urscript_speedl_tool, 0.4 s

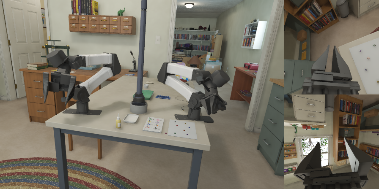R -344 262 712, 16 39 -91, 95 19 25, 75. L 290 269 693, -10 52 -85, -66 60 44, 14. Camera 391, 1 29 96, 100 -5 0

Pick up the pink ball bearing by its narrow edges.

speedl(in_tool([0.000, 0.000, 0.000, 0.00, 0.00, 0.00]), a=5) # right
rq_move(0) # right
speedl(in_tool([0.047, 0.065, -0.002, -0.27, 0.15, 0.91]), a=5) # left
rq_move(206) # left
